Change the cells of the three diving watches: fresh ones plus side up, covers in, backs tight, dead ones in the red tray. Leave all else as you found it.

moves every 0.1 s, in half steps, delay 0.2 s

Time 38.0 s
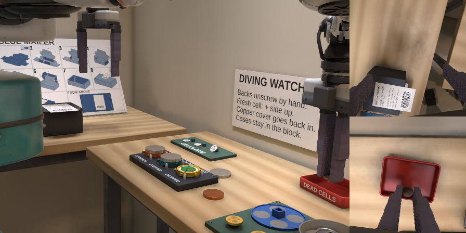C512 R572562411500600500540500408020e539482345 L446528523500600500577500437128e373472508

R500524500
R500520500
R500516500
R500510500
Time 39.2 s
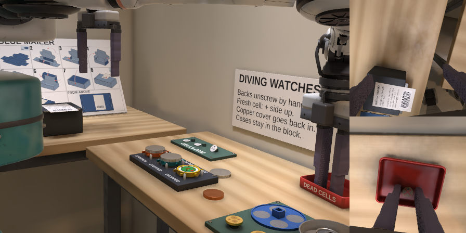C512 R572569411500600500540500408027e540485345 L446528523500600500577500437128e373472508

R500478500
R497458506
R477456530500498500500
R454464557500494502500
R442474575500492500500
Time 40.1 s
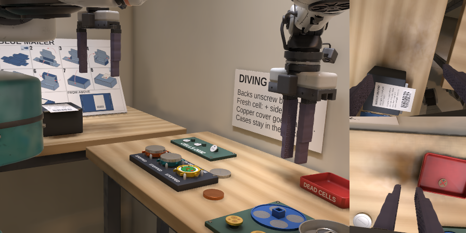C512 R557558431500600500545500411027e540480358 L446528523500600500577500437128e373472508

R437498583500492502500
R437500581500492500500
R437502581502494500500
R440504579502494500500
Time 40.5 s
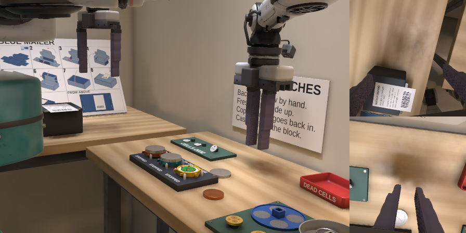C512 R542558449500600499551500414027e538480375 L446528523500600500577500437128e373472508

R443506573500494500500
R451508563500494498500
R461508550502494498500e476498547
R474510534
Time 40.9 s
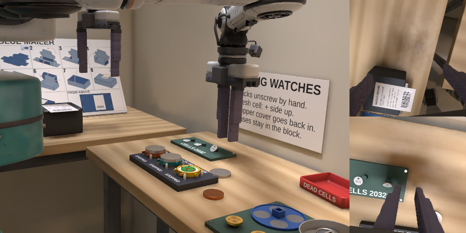C512 R530559465500600499554499416027e532482391 L446528523500600500577500437128e373472508

R484508522
R492508511
R497508504
hold
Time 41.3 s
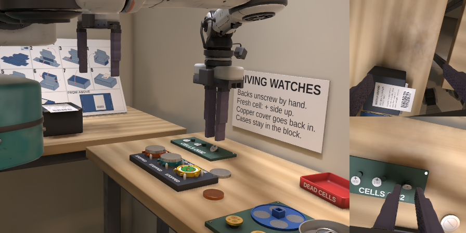C512 R526561470500600500556500417027e529482396 L446528523500600500577500437128e373472508

hold
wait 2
R502508500
R502518500500502500500
R500524498
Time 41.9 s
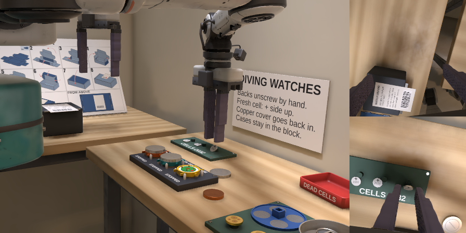C512 R526561471500600500556500417027e529483396 L446528523500600500577500437128e373472508

R500522500
R500516500
R500510500
hold
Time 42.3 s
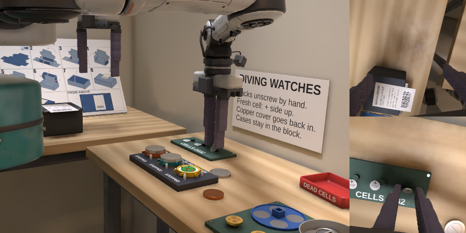C512 R526566470500600500555500416027e529485397 L446528523500600500577500437128e373472508

R500502500
R500500500500500500497
hold
hold
R500500500500500500497
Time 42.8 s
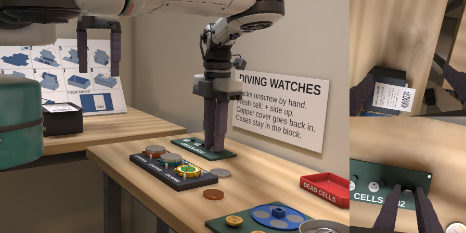C512 R526567470500600500555500416027e529485397 L446528523500600500577500437128e373472508

hold
R500500500500500500497
hold
hold
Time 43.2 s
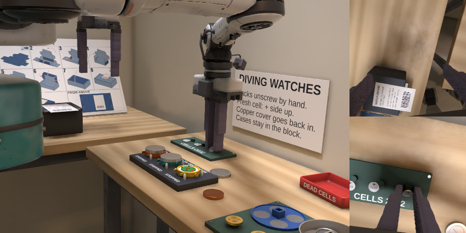C512 R526567470500600500555500416019e529485397 L446528523500600500577500437128e373472508

hold
hold
R498482498
R495464491
R486458465500500500497
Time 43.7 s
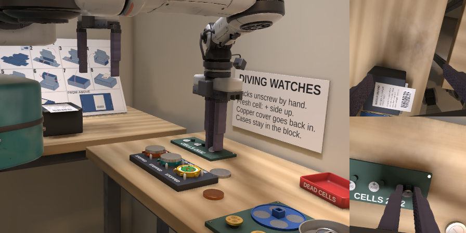C512 R526567470500600500555500416018e529484396 L446528523500600500577500437128e373472508

R474462437
R477474435
R488488465
R495498491
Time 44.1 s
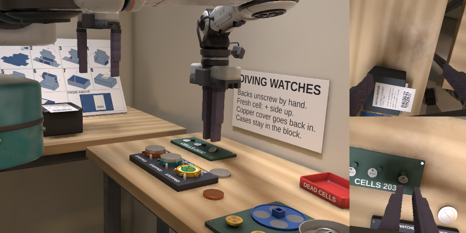C512 R522558461501600501555500416018e534479386 L446528523500600500577500437128e373472508

R500502500498500502497
R500502500
R500500500500500500497
hold
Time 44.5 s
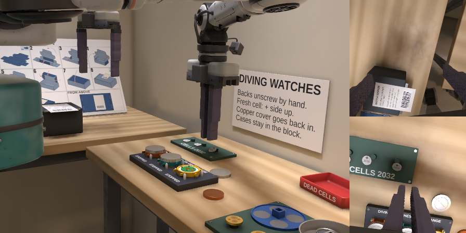C512 R521557458500600500555500416012e534479385 L446528523500600500578500437128e373472508

R500500500500500500497
hold
R500500500500500500526
R504498513
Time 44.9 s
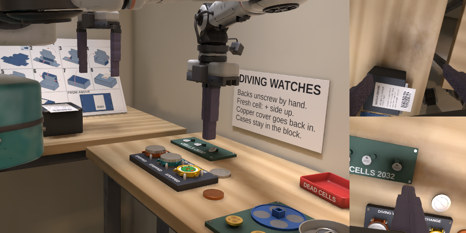C512 R521557458500600500555500416000e534479385 L446528523500600500577500437128e373472508

R511494530500500500528
R513502543500502500500
R514514547
R512520537
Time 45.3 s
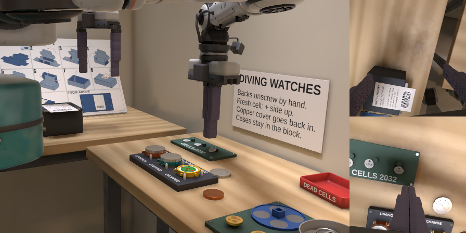C512 R523557463500600500555500416021e532480390 L446528523500600500577500437128e373472508

R509520520
R505518507
R502510502
R500504502
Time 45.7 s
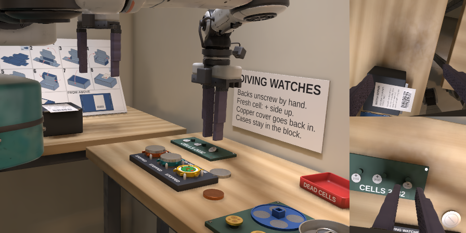C512 R525561469500600499554500416028e529483395 L446528523500600500577500437128e373472508

hold
hold
R500510500500518500500
R500518500500534500500
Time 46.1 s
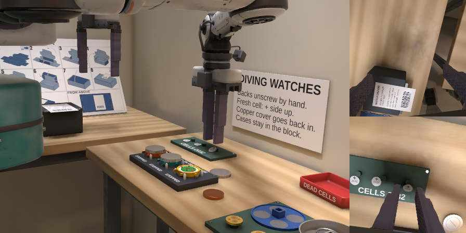C512 R525562470500600500554500416028e529483395 L446528523500600500577500437128e373472508

R498522500500524500500
R498522500
R500518500
R502510500500500500497
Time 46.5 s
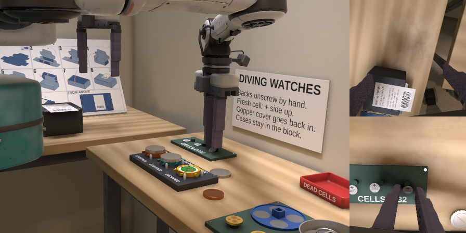C512 R525566469500600500540500408028e529485396 L446528523500600500577500437128e373472508

R500504500
hold
R500500500500500500497
hold
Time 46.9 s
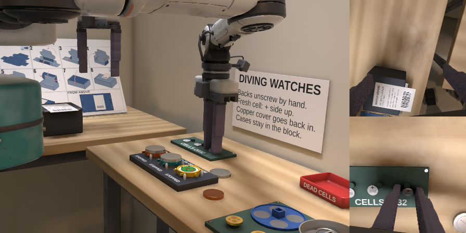C512 R525568469500600500540500408025e529486396 L446528523500600500577500437128e373472508

R500500500500500500497
hold
hold
hold
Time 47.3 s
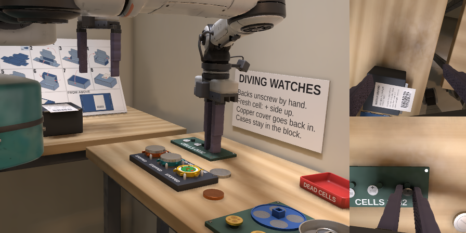C512 R525568469500600500540500408020e529486396 L446528523500600500577500437128e373472508

hold
R500482498
R495464491
R486456465500496500500
R475462435500492500500
R468472415500492500500
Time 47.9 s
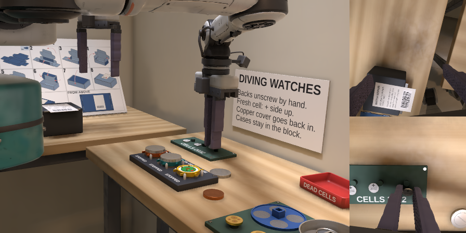C512 R524563468500600500540500408020e531482392 L446528523500600500577500437128e373472508

R465482411500492502500
R465490409500490502500e523486425
R463496408498490502500e519488426
R464500413498492502500e513496433
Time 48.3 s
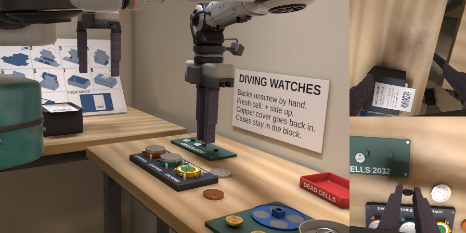C512 R517557450501600501546501411020e537478375 L446528523500600500577500437128e373472508

R469506418498492502500e508500441
R473510430498494502500
R479510448498496502500
R487514469498496502500
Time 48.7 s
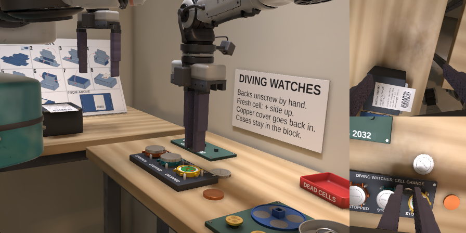C512 R510557431500600501552501414020e540478362 L446529523500600500578500437128e373472508

R494518487
R499516496
R500512498
R500510500
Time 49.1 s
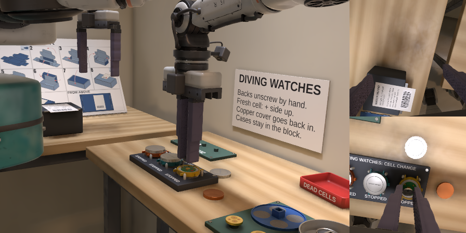C512 R508560426500600500553500416020e540480359 L446528523500600500578500437128e373472508

R500508500
R500508500
R500508500
R500506500
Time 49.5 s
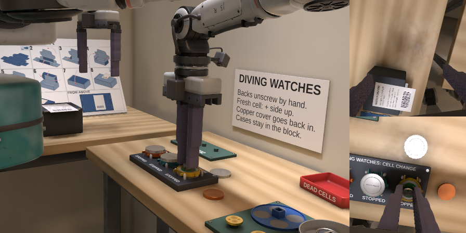C512 R508562426500600500553500415020e540481359 L446528523500600500577500437128e373472508

R500504500500500500507
hold
hold
hold
